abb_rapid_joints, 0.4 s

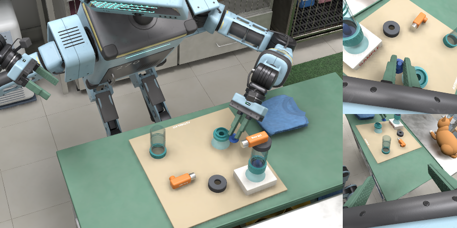R joints 11 70 88 129 -52 93 -32, 308 -383 296, 59 58 -56, 81 -44 39, 110. L joints 102 45 -55 106 -92 66 -12, 581 118 104, 30 -66 -69, -91 -41 0, 14. Torso joints 268. Base. Camera 1535 -617 1446, -61 32 -73, 46 89 1
T_ROB_R: MoveAbsJ [11.0,69.7,87.7,129.0,-51.7,92.5,-32.2], vmax, fine, tool0;
T_ROB_R: g_MoveTo 110.0;
T_ROB_L: MoveAbsJ [102.2,45.2,-54.6,106.4,-92.1,66.0,-12.2], vmax, fine, tool0;
T_ROB_L: g_MoveTo 14.4;
Set_torso [268.0];
Set_base [0.0,0.0,0.0];

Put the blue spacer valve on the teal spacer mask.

T_ROB_L: MoveAbsJ [98.9,57.0,-51.9,126.8,-98.6,64.4,7.6], vmax, fine, tool0;
T_ROB_L: g_MoveTo 8.6;
Set_base [0.0,-0.1,0.0];
